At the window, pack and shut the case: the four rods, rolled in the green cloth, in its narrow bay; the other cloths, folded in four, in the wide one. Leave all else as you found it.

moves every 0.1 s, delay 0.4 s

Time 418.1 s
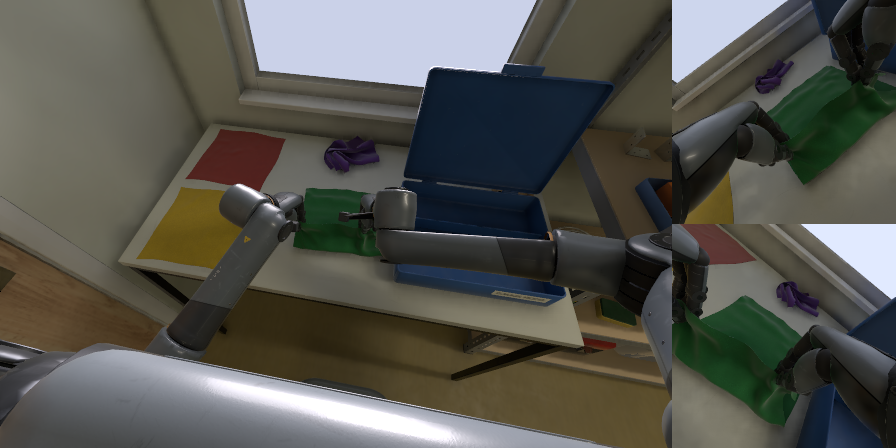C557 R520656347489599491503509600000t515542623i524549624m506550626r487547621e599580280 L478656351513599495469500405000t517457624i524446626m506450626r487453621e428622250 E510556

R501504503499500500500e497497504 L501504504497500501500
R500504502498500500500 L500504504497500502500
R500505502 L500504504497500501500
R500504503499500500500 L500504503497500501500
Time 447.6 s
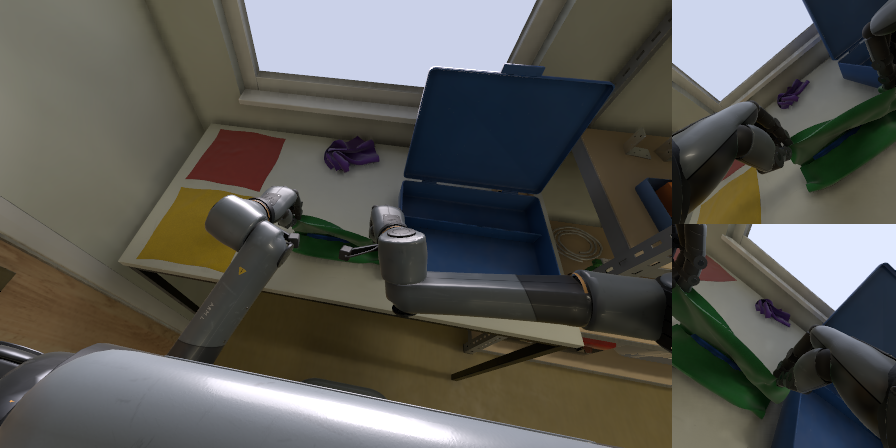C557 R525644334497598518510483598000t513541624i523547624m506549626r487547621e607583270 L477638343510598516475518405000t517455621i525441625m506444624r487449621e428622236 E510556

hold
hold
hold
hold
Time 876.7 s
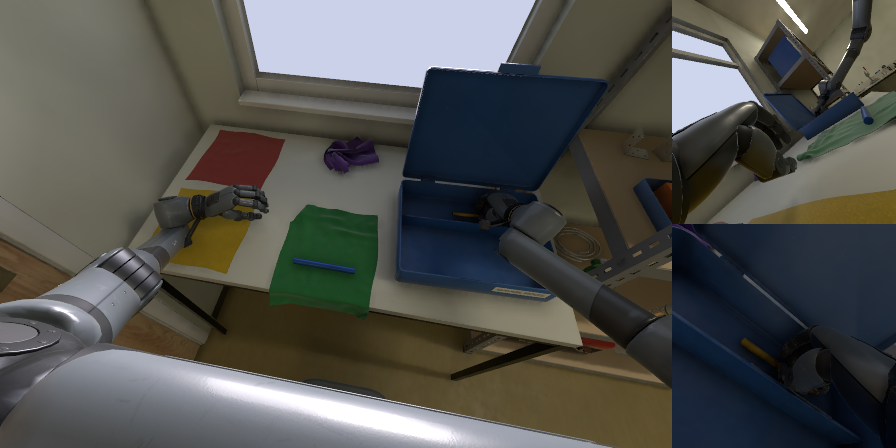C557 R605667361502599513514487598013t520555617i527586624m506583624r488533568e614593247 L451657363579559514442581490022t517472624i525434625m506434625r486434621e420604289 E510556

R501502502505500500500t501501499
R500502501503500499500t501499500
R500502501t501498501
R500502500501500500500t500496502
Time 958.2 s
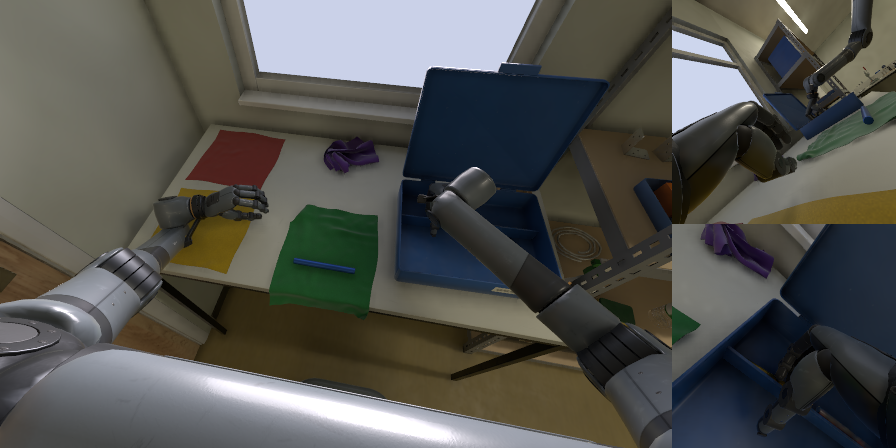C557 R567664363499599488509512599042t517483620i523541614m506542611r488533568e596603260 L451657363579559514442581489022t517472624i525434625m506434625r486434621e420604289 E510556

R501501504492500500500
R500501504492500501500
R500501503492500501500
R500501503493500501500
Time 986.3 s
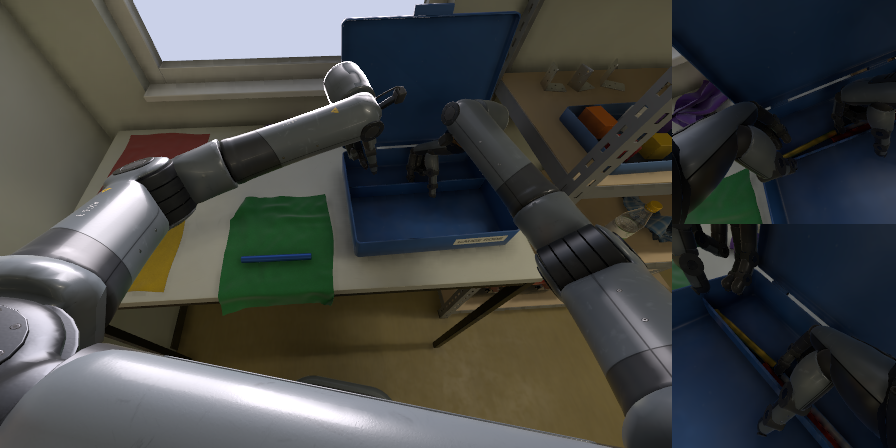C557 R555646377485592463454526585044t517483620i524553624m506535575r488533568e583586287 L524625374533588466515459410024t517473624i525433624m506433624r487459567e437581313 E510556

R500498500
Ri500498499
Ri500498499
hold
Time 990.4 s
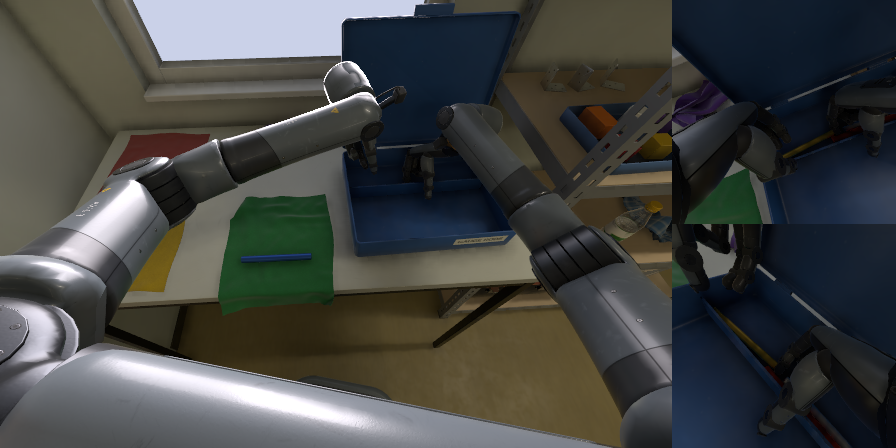C557 R553647377485592464454526585045t517483620i524554623m506536573r488533568e581587287 L524625374533588466515459410024t517473624i525433624m506433624r487459567e437581313 E510556

R501499500i500497500
Ri500499500
hold
hold
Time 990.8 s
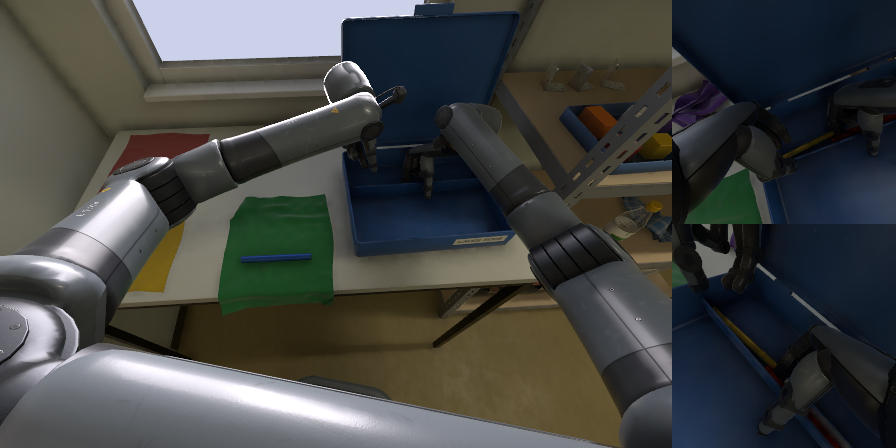C557 R553648377485592463454526585044t517483620i524552623m506536573r488533568e580587287 L524625374533588466515459410024t517473624i525433624m506433624r487459567e437581313 E510556

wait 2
R499500500
hold
R498500500
R498500500500500501500
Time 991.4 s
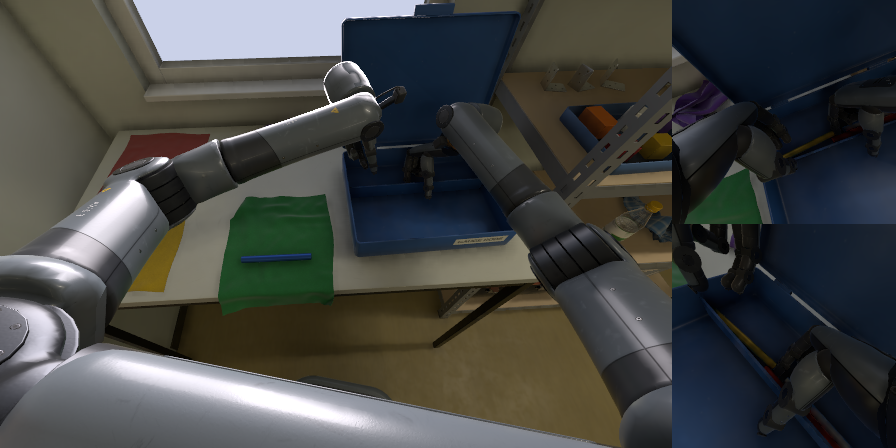C557 R553647377485592463454526585044t517483620i524551623m506536573r488533568e581586287 L524625374533588466515459410024t517473624i525433624m506433624r487459567e437581313 E510556

hold
hold
hold
hold
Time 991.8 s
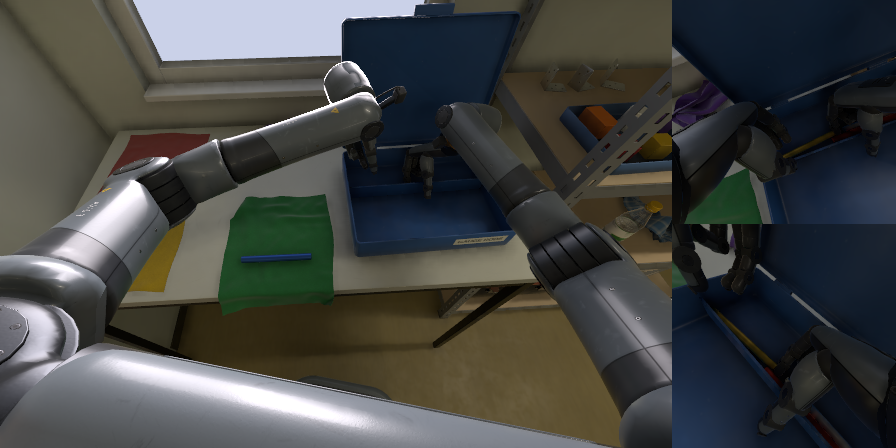C557 R553648378485592463454526585043t517483620i524550623m506536573r488533568e580586288 L524625374533588466515459410024t517473624i525433624m506433624r487459567e437581313 E510556

hold
R499499500
R499498500
R499497500
R499496500
R499495501
R499494501i500501501
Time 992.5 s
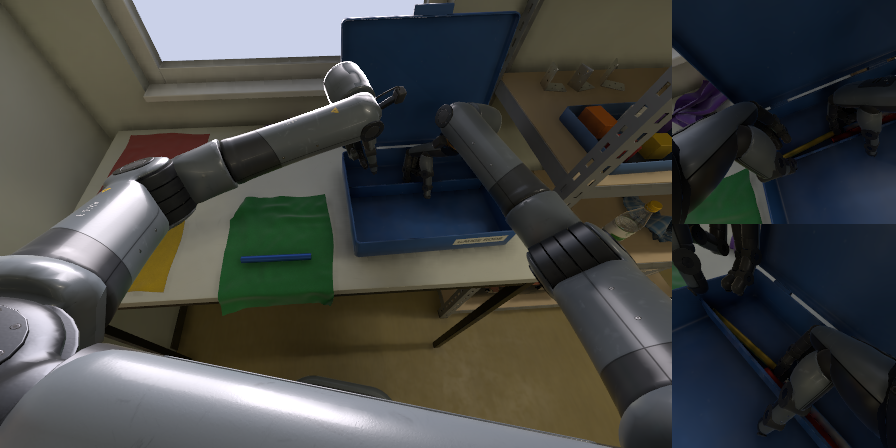C557 R552647378484592463453526585043t517483620i524550623m506536573r488533568e580586288 L524625374533588466515459410024t517473624i525433624m506433624r487459567e437581313 E510556

R499495501
R499496501
R499497501
hold
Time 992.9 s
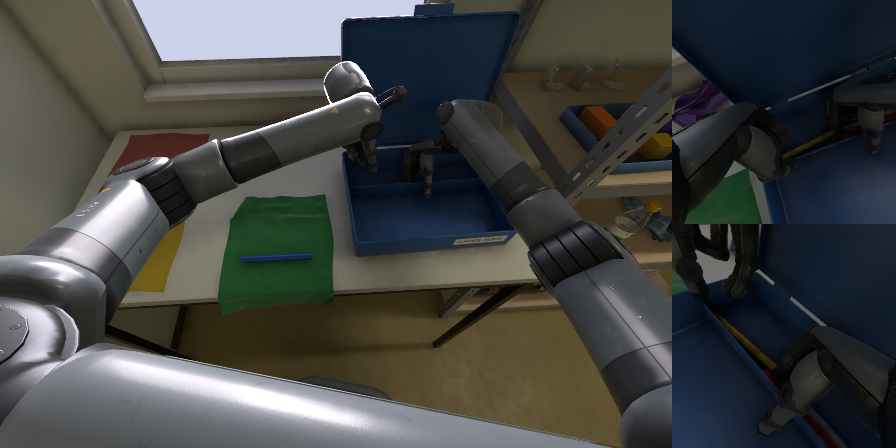C557 R552646378484592463453526585043t517483620i524549623m506536573r488533568e580586288 L524625374533588466515459410024t517473624i525433624m506433624r487459567e437581313 E510556

R499499500
hold
hold
hold
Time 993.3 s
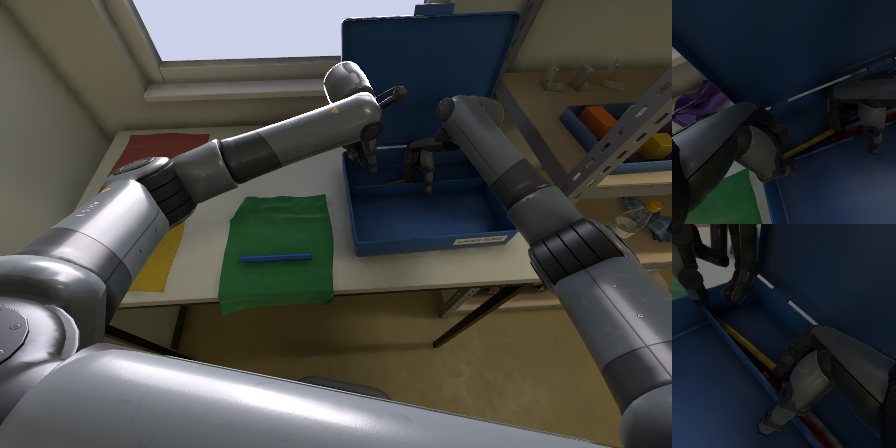C557 R552644379484592463453526585043t517483620i524549623m506536573r488533568e580585288 L524625374533588466515459410024t517473624i525433624m506433624r487459567e437581313 E510556

hold
R499499500
R498497501
R498495501
R498494502
R497493502
R496493503
R496493503
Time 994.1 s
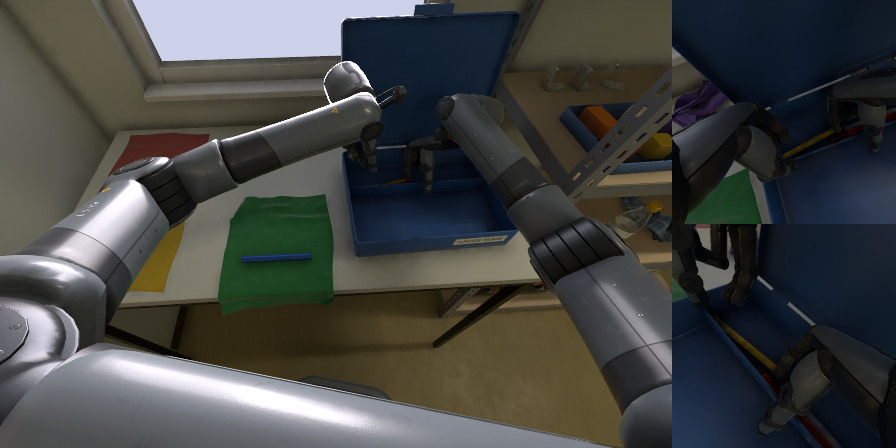C557 R552643379484592463453526585043t517483620i524549623m506536573r488533568e580585289 L524625374533588466515459410024t517473624i525433624m506433624r487459567e437581313 E510556

R496493503
R496493503
R496493503
R496493503
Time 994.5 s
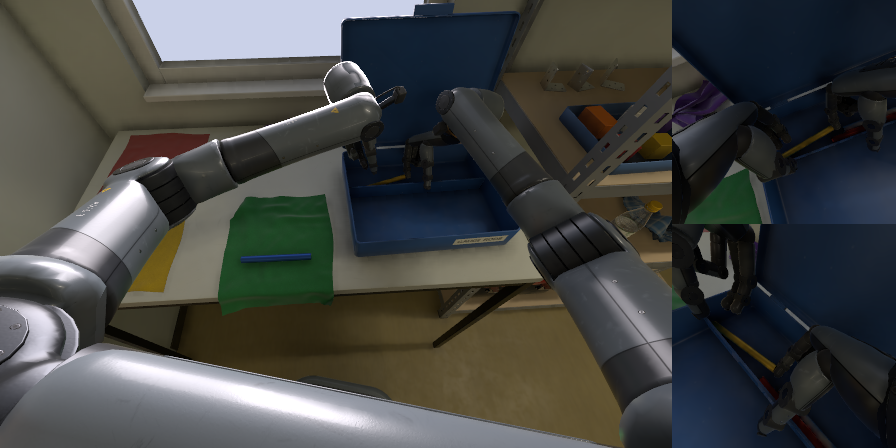C557 R551641380484592463454526585042t517483620i524548623m506536573r488533568e579584290 L524625374533588466515459410024t517473624i525433624m506433624r487459567e437581313 E510556

R496495502
R497496501
R497497501
hold
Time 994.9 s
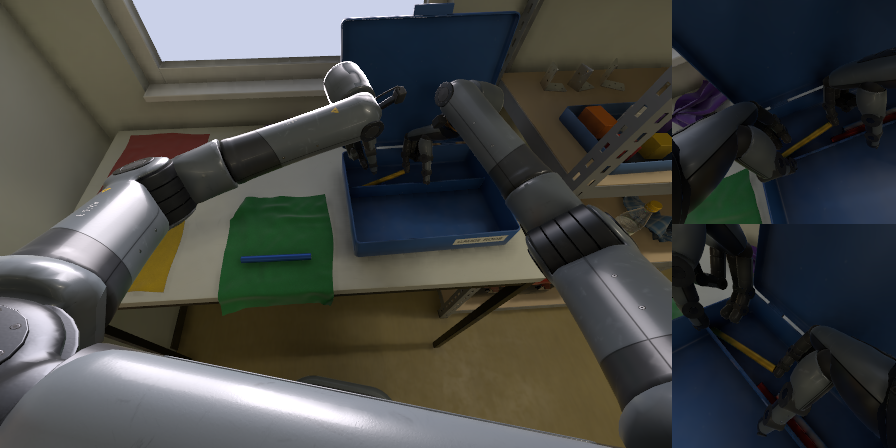C557 R550638382484592463453526585042t517483620i524548622m506536573r488533568e578582291 L524625374533588466515459410024t517473624i525433624m506433624r487459567e437581313 E510556

hold
hold
hold
hold
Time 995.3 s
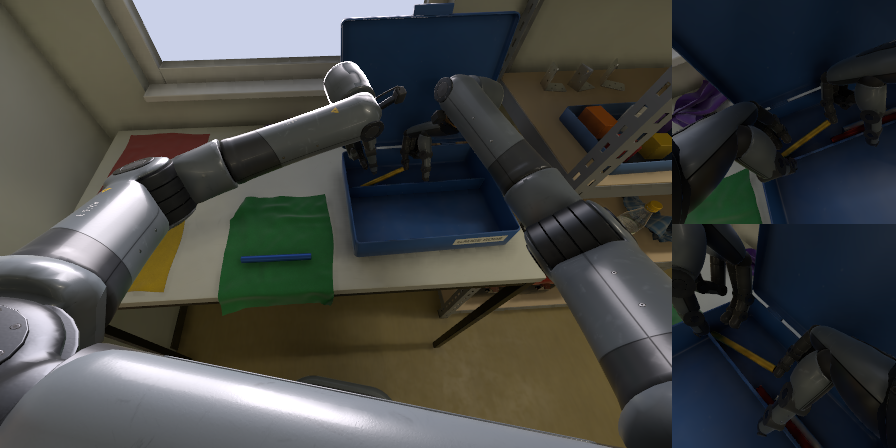C557 R549636382484592463453526585042t517483620i524548622m506536573r488533568e577580292 L524625374533588466515459410024t517473624i525433624m506433624r487459567e437581313 E510556

R499500499501500500500 L499501501
R498499500 L499502502
R498498501502501501500 L500504502501499499500
R498497501503501502500 L500505503
R498497500503501502500 L499507504501498498500
R498497500504502502500 L500507506
R497497501504502503500 L499508506501498498500
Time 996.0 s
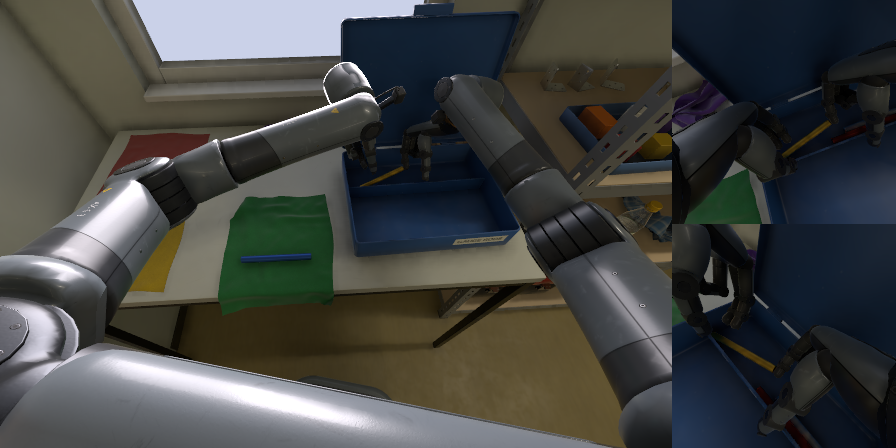C557 R549636383484592464454525585042t517483620i524547622m506536573r488533568e578581292 L523625374534588466516460410024t517473624i525433624m506433624r487459567e437581313 E510556

R497497502504501503500 L499507506502498498500
R497496501504501502500 L499508505
R497496501504501502500 L499508505501499499500
R497498501503501502500 L499507505501498498500
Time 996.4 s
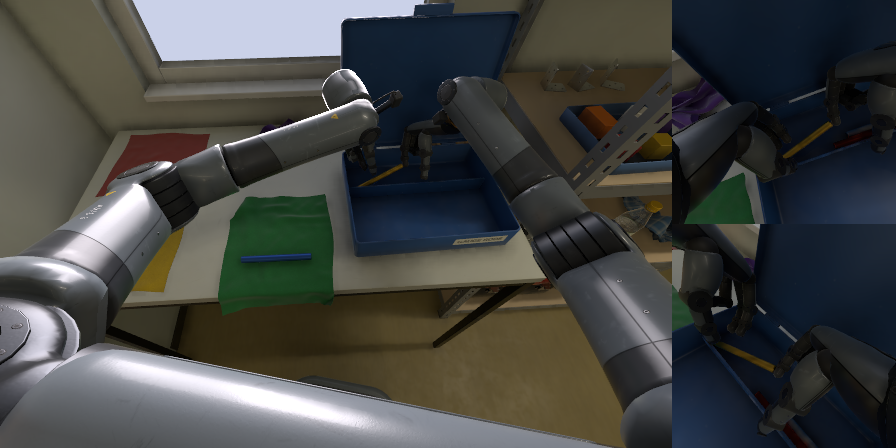C557 R549634384480593470455518587042t517483620i524548622m506536573r488533568e580583290 L524629377536588468517460410024t517473624i525433624m506433624r487459567e437582313 E510556

R498499501503501502500 L500506504
R498499500502501502500 L500504503501499499500
R498499500501501501500 L500503502
hold
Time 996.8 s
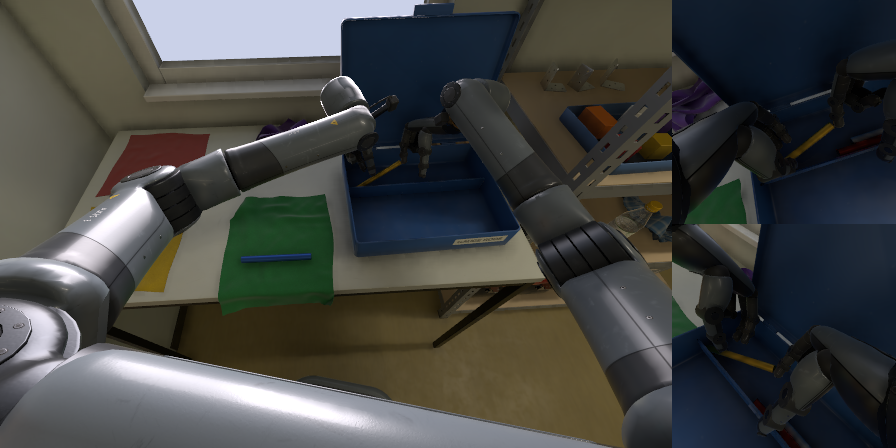C557 R548632385477594476456512589042t517483620i524548623m506536573r488533568e582585287 L524632379539587471518461410024t517473624i525433624m506433624r487459567e438584312 E510556

hold
hold
hold
hold
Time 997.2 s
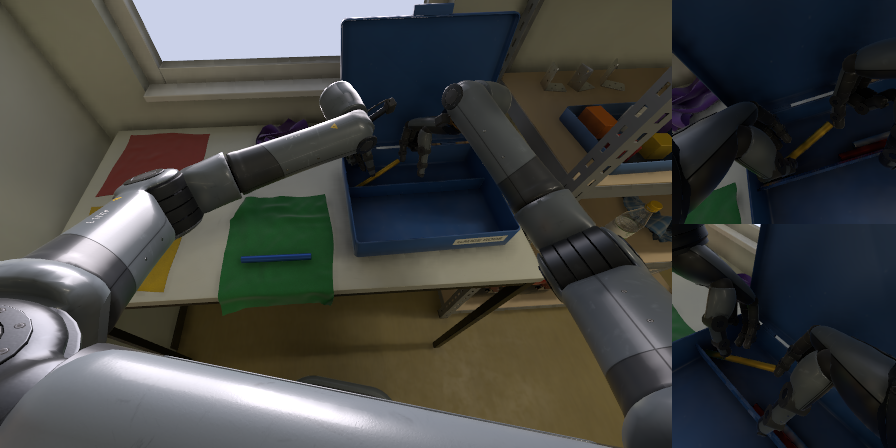C557 R547632385474594478457509590043t517483620i524550623m506536573r488533568e583587286 L524634380540587472519462409024t517473624i525433624m506433624r487459567e438585312 E510556

hold
R502500499 L500500500502500501500
R505500498500501501500 L501500501503499503500
R508501498500502501500 L503500501503499505500
R510502498499503501500 L505501501504499507500
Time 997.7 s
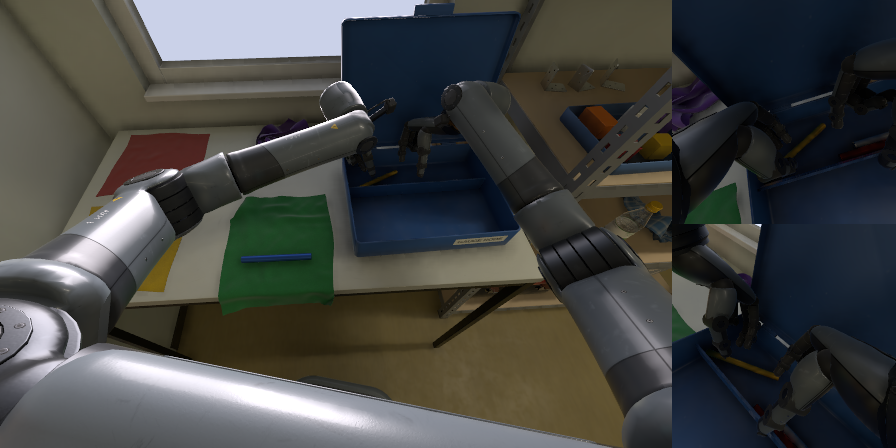C557 R547632385474594478457509590043t517483620i524550624m506536573r488533568e583587286 L524634380541587472519462409024t517473624i525433624m506433624r487459567e439585312 E510556

R512502498499503501500 L505502501505498508500
R514503497499503501500 L505503501506497509500
R514504496499503501500 L505503501507497510500
R513505496499502501500 L506505500506497510500
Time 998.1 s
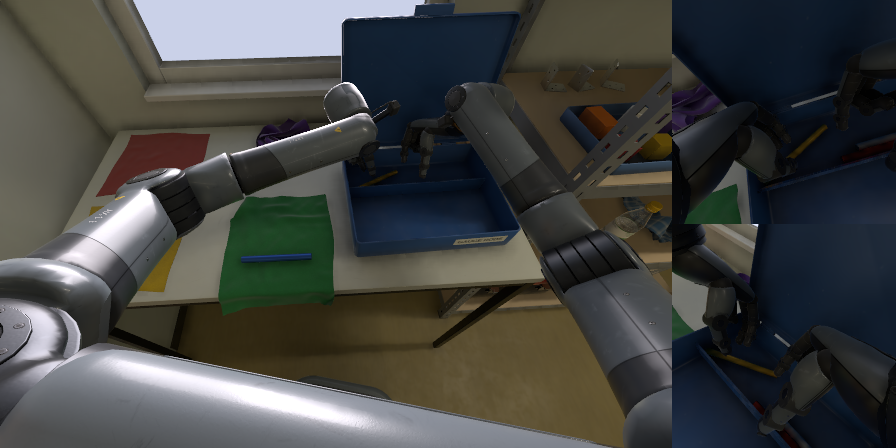C557 R549632385473594479458509590043t517483620i524550624m506536573r488533568e584587285 L524634381537589475521466408024t517473624i525433624m506433624r487459567e440584312 E510556

R513505497 L505506500506497510500
R514506497 L505506500506497510500
R513506497500501500500 L505507500506497509500
R512507497 L505508500506497509500
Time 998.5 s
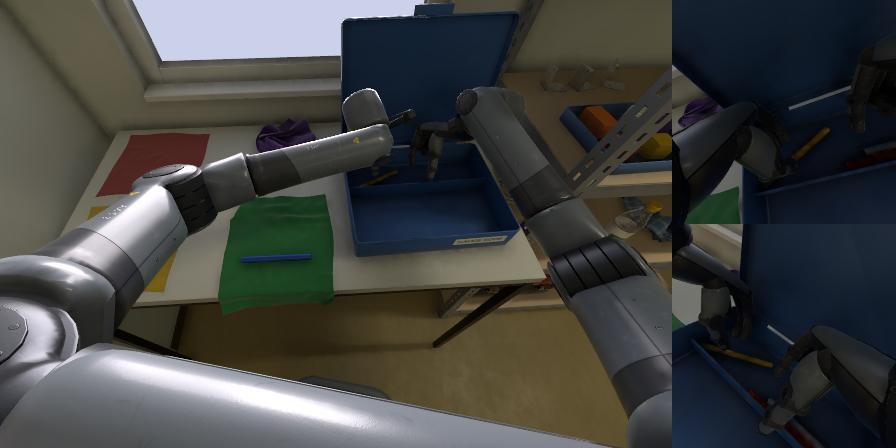C557 R554634383471593478462509592043t517483620i524550624m506536573r488533568e587588283 L526635382526595484528477407024t517473624i525433624m506433624r487459567e445583313 E510556

R510507497 L505509500505497509500
R509507498 L504508500505497508500
R506505498 L502506500504497505500
R504503499 L501504500503498503500
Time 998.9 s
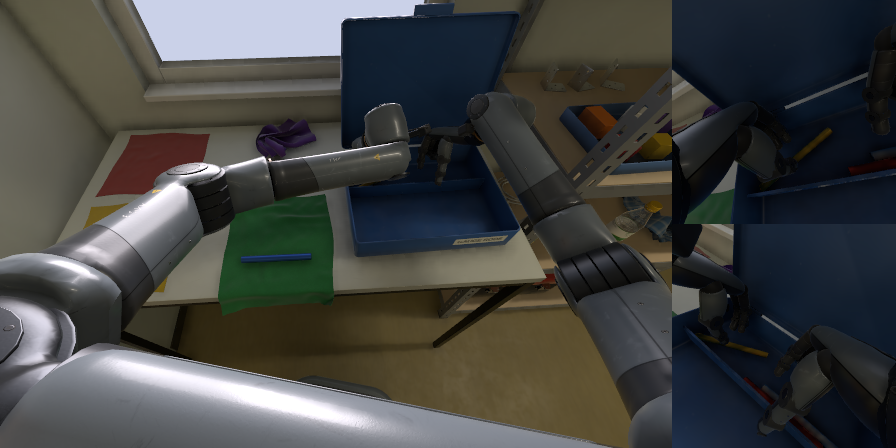C557 R560636382470593478463510592043t517483620i524550624m506536573r488533568e589589282 L528638382512599494535490407024t517473624i525433624m506433624r487459567e453583313 E510556

R502502499 L500502499501499502500
hold
hold
hold
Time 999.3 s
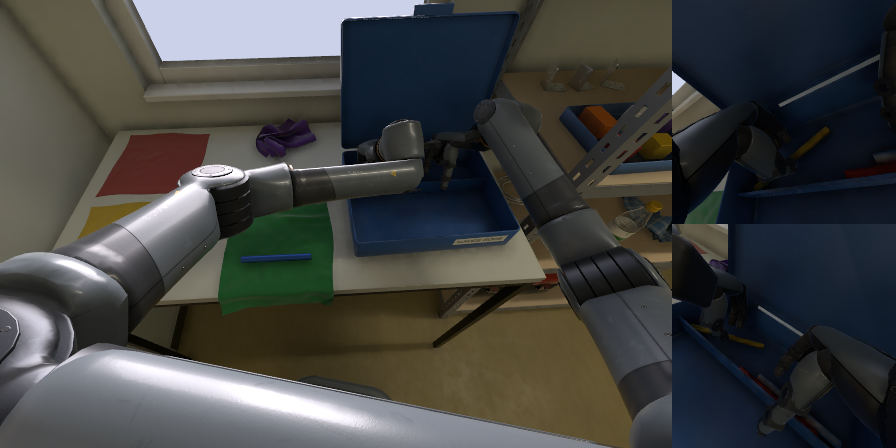C557 R563639381470593478463510593043t517483620i524550624m506536573r488533568e589590281 L529642383501600501540500408024t517473624i525433624m506433624r487459567e460583312 E510556

L500501500
L500502500
L500503500
L500505500
L500506499e501499501
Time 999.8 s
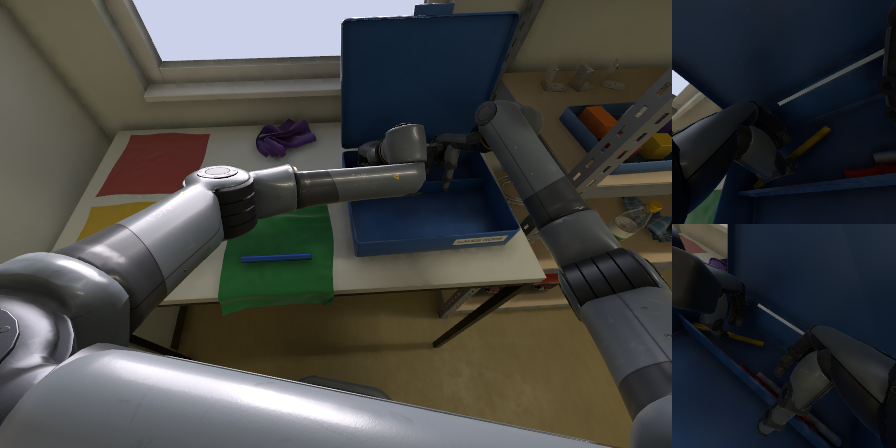C557 R564640381470593478463510593043t517483620i524550624m506536573r488533568e590590280 L529642382499600502540502409024t517473624i525433624m506433624r487459567e461583312 E510556

L500506499
L500505500
L500506500
L500505500
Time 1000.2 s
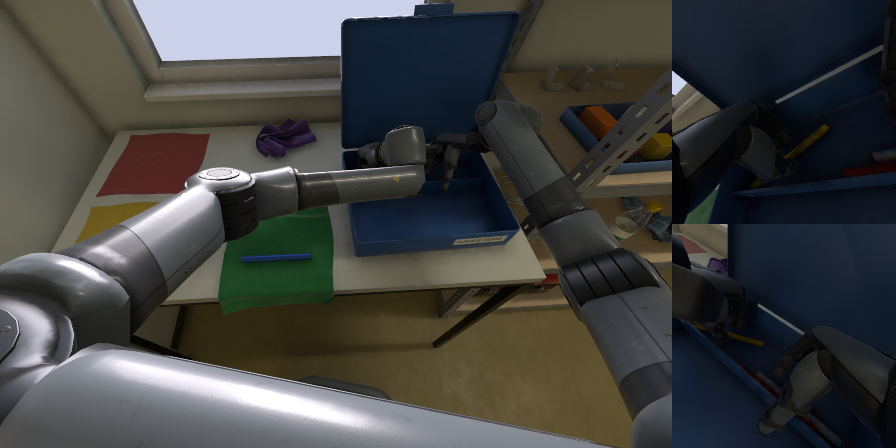C557 R564639381470593478463510593043t517483620i524550624m506536573r488533568e590590280 L529644382500600502540502409024t517473624i525433624m506433624r487459567e461584312 E510556

L500500500
hold
hold
hold
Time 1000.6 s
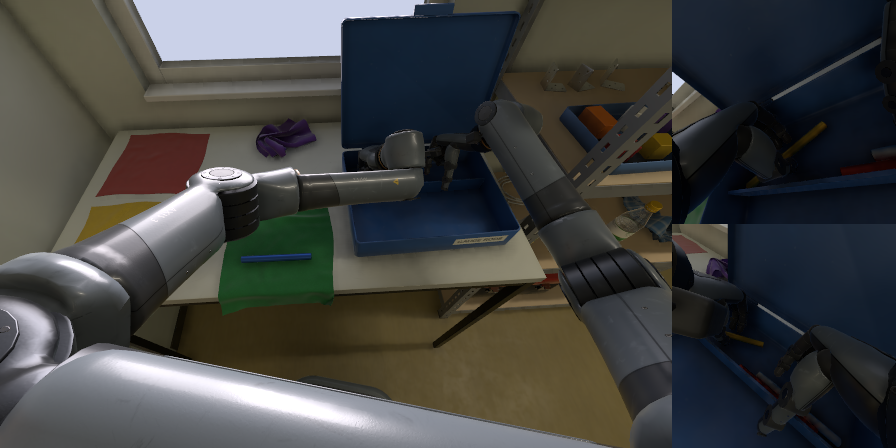C557 R564639381470593479463510593043t517483620i524550624m506536573r488533568e590590281 L529646383500600502540502409024t517473624i525433624m506433624r487459567e462584312 E510556

hold
Lt500500499
Lt500496499i500503500m500503500
Lt500494500i500504500m500505500
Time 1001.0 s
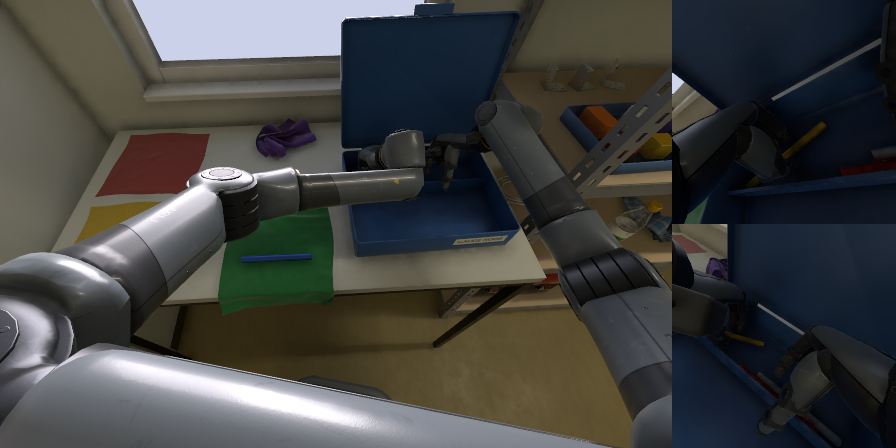C557 R564639381470593478463510593043t517483620i524550624m506536573r488533568e590590280 L529646382500600502540502409024t517473624i525433624m506433624r487459567e462584312 E510556

Lt500496500i500504500
Lt500497500i500504500m500505500
Lt500496500i500504500m500505500
Lt500499500i500501500m500501500
Lt500495499i500502499m500502499r500500498
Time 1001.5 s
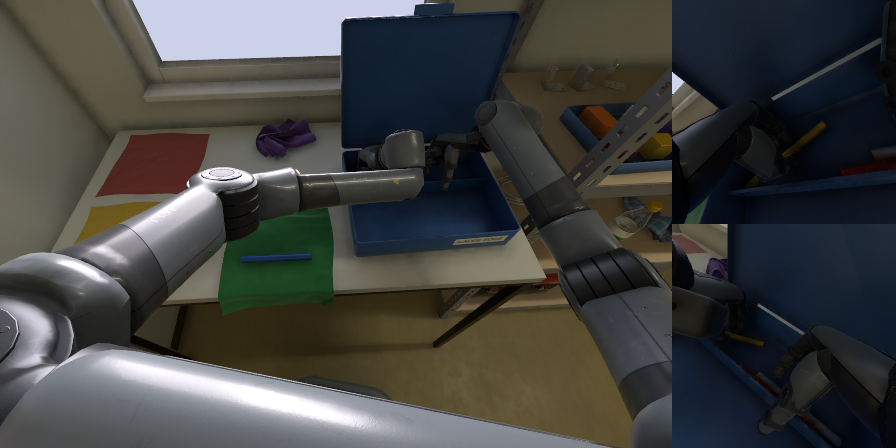C557 R564639381470593478463510593043t517483620i524550624m506536573r488533568e590590280 L529646382500600502540502409017t517470624i525436624m506436625r487459567e462584312 E510556

Lr500500497
Lt500495498i500502499m500502499
Lt500496499i500502500r500500497
Lr500500497
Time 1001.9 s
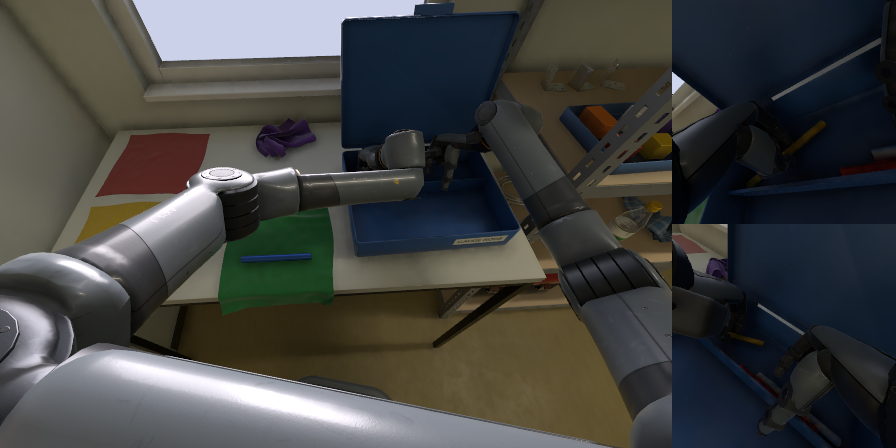C557 R564639381470593478463510593043t517483620i524550624m506536573r488533568e590590280 L529646382500600502540502409011t517467624i525439625m506440625r487459567e462584312 E510556

Li500503500
Lr500499498
Lr500499498
Lm500502500
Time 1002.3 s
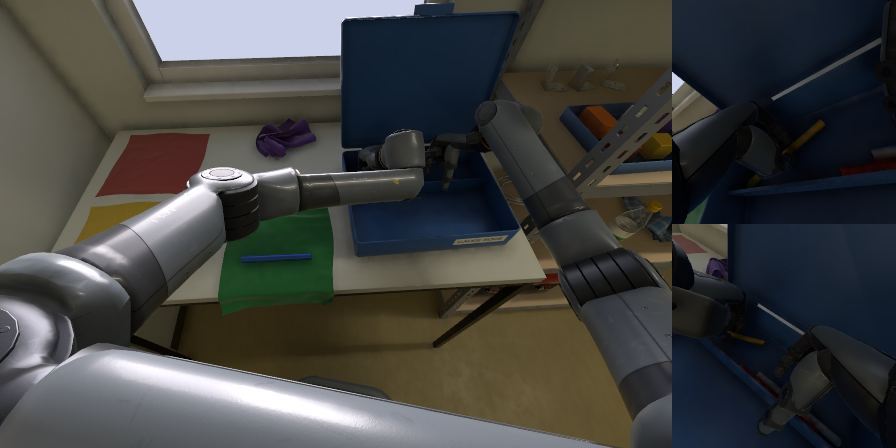C557 R564639381470593478463510593043t517483620i524550624m506536573r488533568e590590280 L529646382500600502540502409009t517465623i525439624m506441624r487459563e462584312 E510556

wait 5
L500500499500502500500
L500500499500503500500
L501500500500505500500
L501500500500507500500
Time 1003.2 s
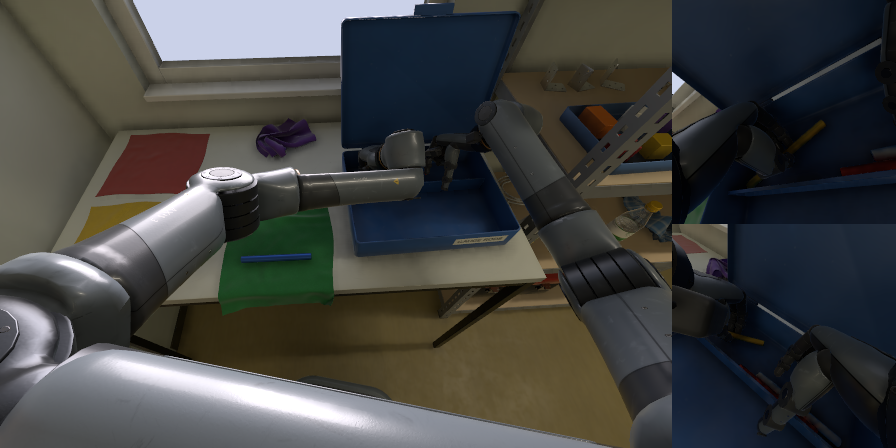C557 R564639381470593478463510593043t517483620i524550624m506536573r488533568e590590281 L529646382500600502540502409008t517465623i525440625m506441624r487458560e462584312 E510556

L501500499500508500500
L501500499500509500500
L502500500500510500500
L502500500500510500500
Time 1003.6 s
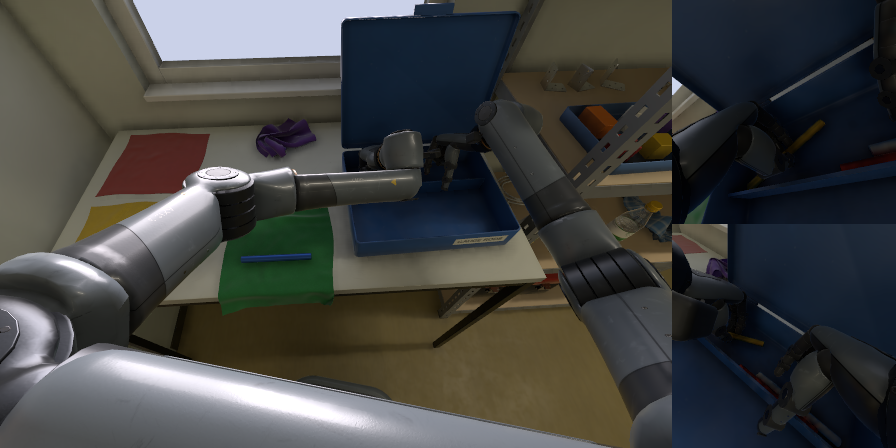C557 R564639381470593479463510593043t517483620i524550624m506536573r488533568e590590280 L530646382500600502535502406008t517465623i525440625m506442624r487458560e461584312 E510556

L501500500500510500500
L502500500500510500500
L501500500500509500500t500496499i500504498
L501500500500508500500
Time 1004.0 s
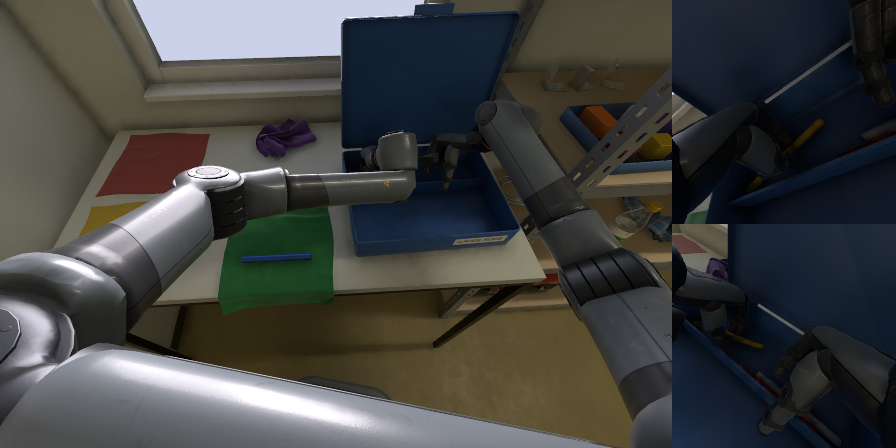C557 R564639381470593479463510593043t517483620i524550624m506536573r488533568e590590281 L530646382500600502522502402008t517465623i525439625m506442624r487458560e457584313 E510556

L501500500500506500500
L500500500500504500500
hold
hold
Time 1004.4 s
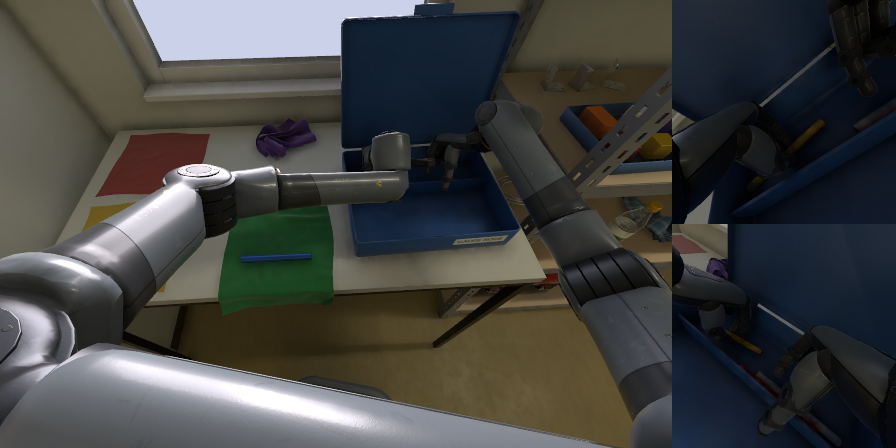C557 R564639381470593478463510593043t517483620i524550624m506536573r488533568e590590280 L531646382500600502508502400008t517465623i525440624m506442624r487458560e454583313 E510556

R498502500 L500500499500502500500
R495504501501501500500 L500500499500504500500
R492506502501502501500 L500500500500506500500
R490507502501502501500 L500500500500508499500e492496502
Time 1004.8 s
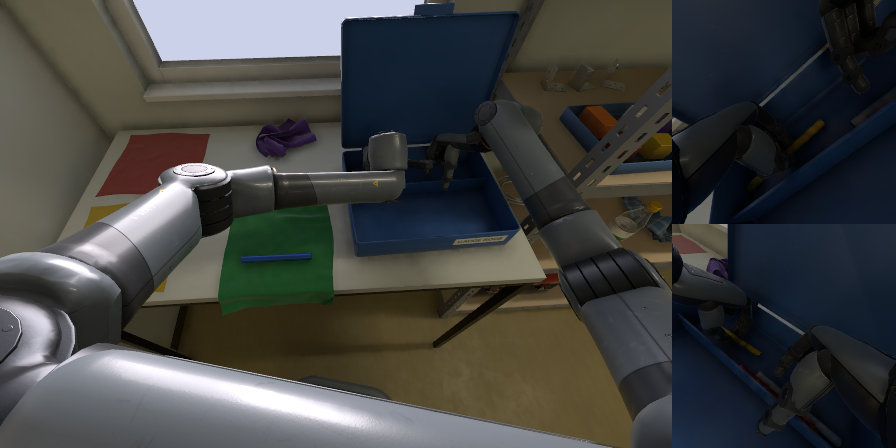C557 R564639381470593479463510593043t517483620i524550624m506536573r488533568e590590280 L531646382500600502503502400008t517466623i525440624m506442624r487458560e452583313 E510556

R491507502 L500500500500507499500
R494505502501501500500 L500500500500505500500
R497502501 L501500500500503500500
hold
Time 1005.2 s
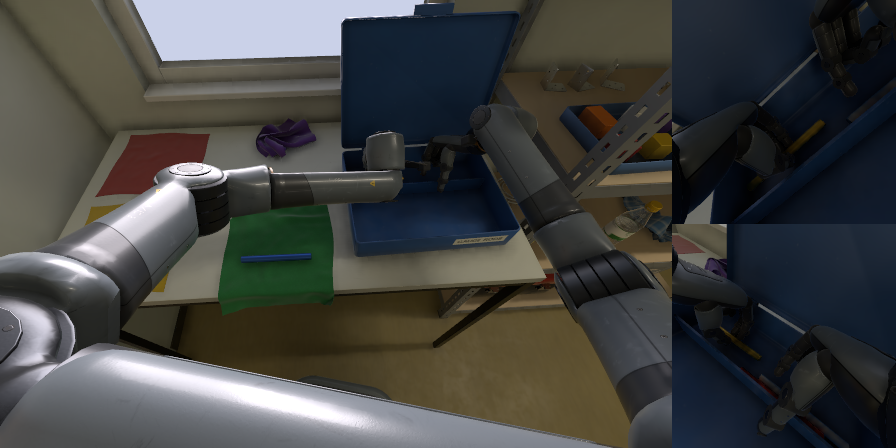C557 R562641382469593480465509593043t517483620i524550624m506536573r488533568e589591280 L531646382500600502496502400008t517466623i525440624m506442624r487458560e451583313 E510556

hold
hold
Lt500498500i500501500
Lt499500500i500500501m500501500
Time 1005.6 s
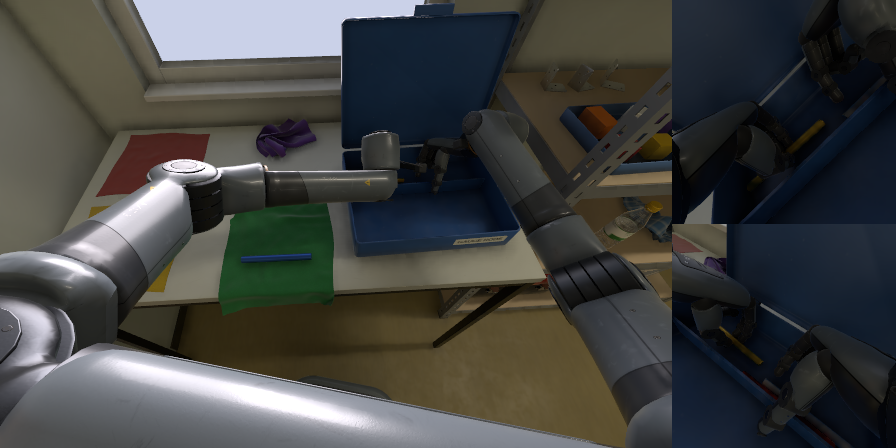C557 R559643382469593481466508594043t517483620i524550624m506536573r488533568e587592280 L531646382501600503489503401008t517466623i525440624m506442624r487458560e449582314 E510556

Lt500501500i500499500m500499500
Lt500502500i500498500m500498500
Lt500502500i500497500m500497500
Lt500503500i500497500m500497500
Li500499500
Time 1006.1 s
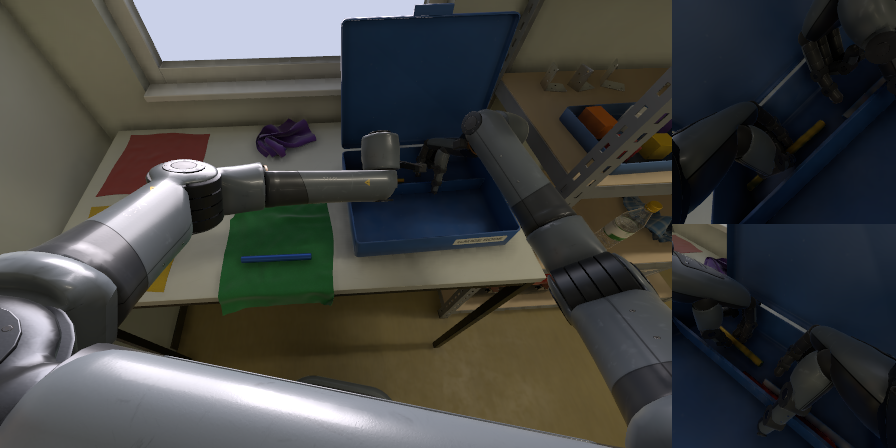C557 R559643382469593481466507594043t517483620i524550624m506536573r488533568e587592280 L531646382501600503489503401009t517466624i525440625m506442624r487458560e449582314 E510556

Lm500497500r500501503
Lt500501500i500499500m500497500r500501505
Lt500501500r500501505
Lr500500504
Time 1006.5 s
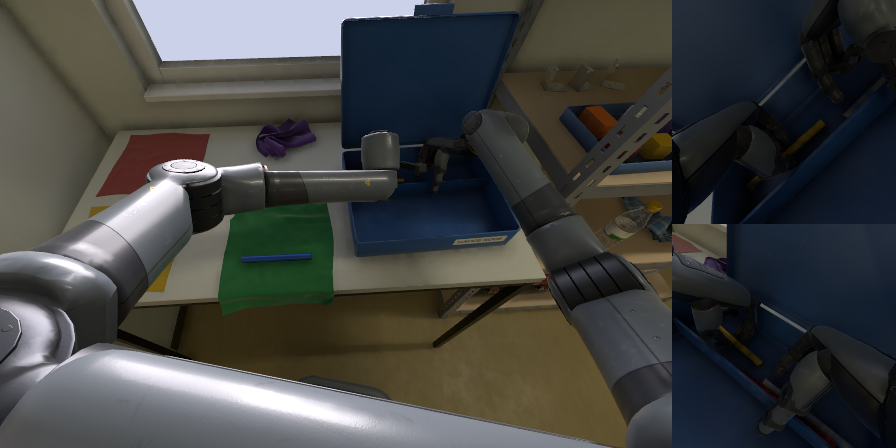C557 R559643382469593481466508594043t517483620i524550624m506536573r488533568e587592280 L531646382501600503489503401015t517469624i525437624m506439624r487458560e449582314 E510556

hold
hold
hold
R499500500 L498500500
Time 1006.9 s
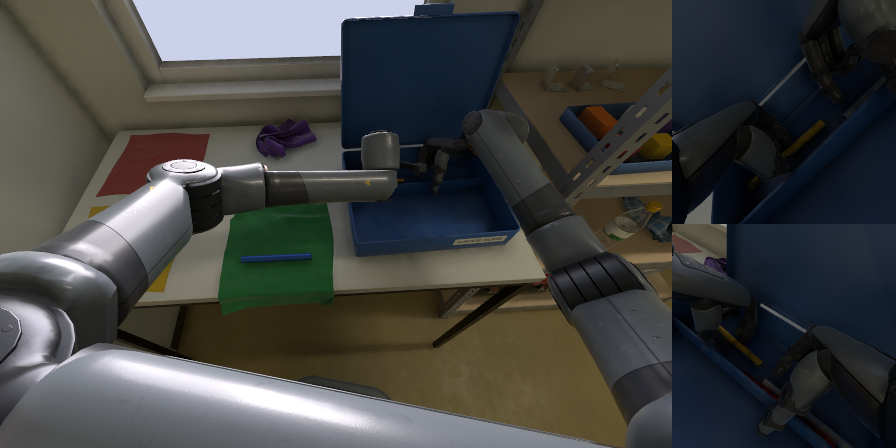C557 R559643382469593481466507594043t517483620i524550624m506536573r488533568e587592280 L531646382501600503489503401018t517470623i525436624m506436624r487460565e449582314 E510556

R497501500 L497499500500499499500
R495502499501500500500 L495499500500498498500
R493503499 L494499500500498498500
R492503499 L493499499500498498500
R493503500 L493499500500498498500
R494502500 L494499501500498498500
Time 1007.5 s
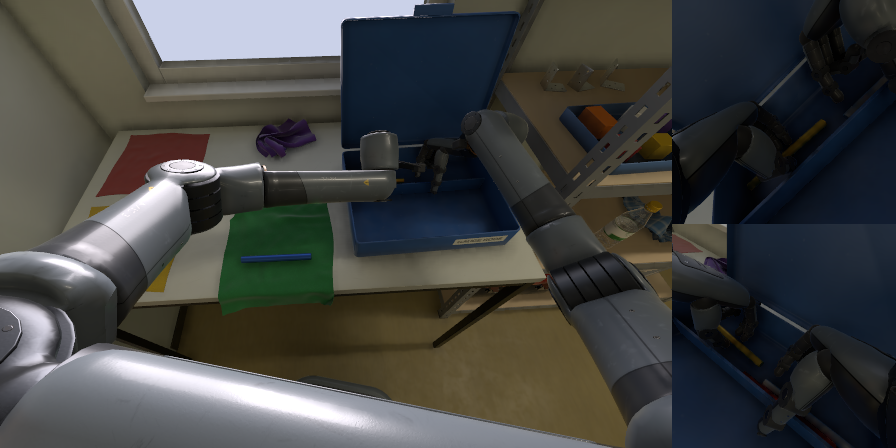C557 R559643382469593481466507594043t517483620i524550624m506536573r488533568e587592280 L531646382501600503490503401018t517471623i525436624m506436624r487459566e448582314 E510556

R496501500 L497500500
hold
hold
R500500500
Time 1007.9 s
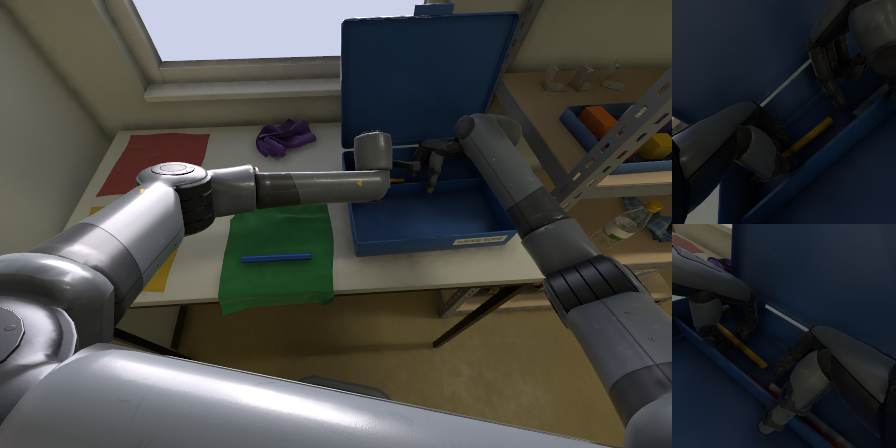C557 R556644382469593482466507594043t517483620i524550624m506536573r488533568e586593280 L528645382504600503493503400018t517471623i525436624m506436624r487459566e445583313 E510556

hold
hold
R500501500
R499503500
R498505500
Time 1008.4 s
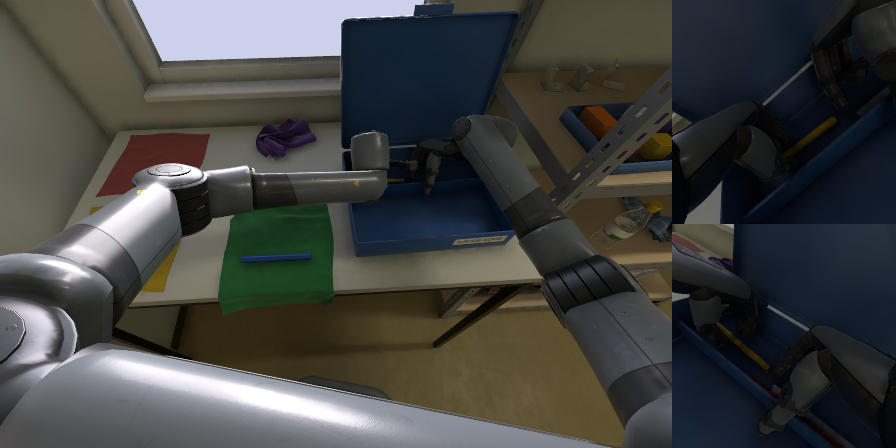C557 R555645382469593482466507594043t517483620i524550624m506536573r488533568e586594280 L527645382505600503494503400018t517471623i525436624m506436624r487459566e444583313 E510556

R498506500
R497505500
R496504500t500502501
Rt500502501
Rt499502501
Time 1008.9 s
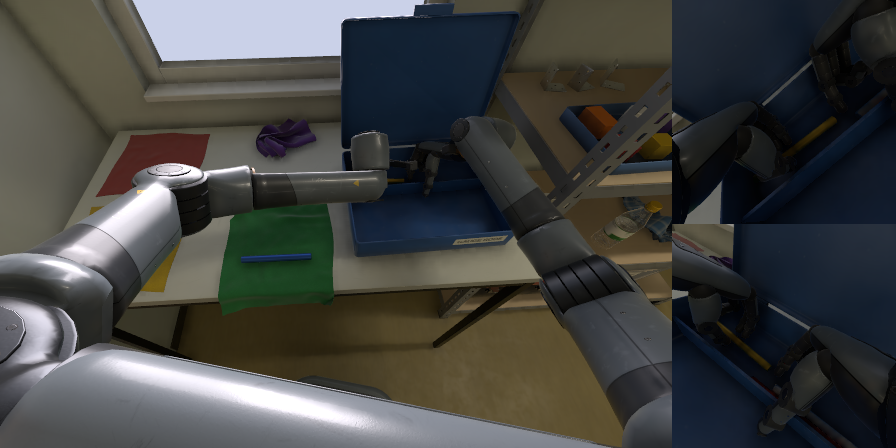C557 R554646382469593482466507594043t517483620i524550624m506536573r488533568e585594280 L527645382505600503494503400018t517471623i525436624m506436624r487459566e444583313 E510556

Rt499502501
hold
Rt499503501
hold
